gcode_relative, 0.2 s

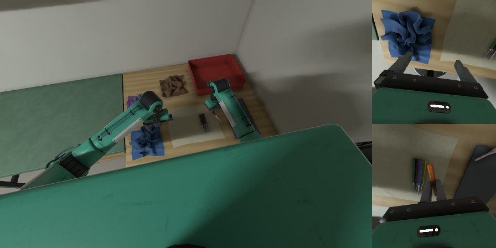R 548 -273 88, 0 0 -100, 35 -94 0, 12. L 478 45 150, -1 0 -100, 0 -100 0, 110. Base. Head -12 62. Camera 118 -14 832, 45 -10 -89, -21 -98 0

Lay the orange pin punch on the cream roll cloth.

T1 G91 G1 X-3.5 Y17.5 Z-5.9 A0.0 B0.1 C-7.3 S8.8
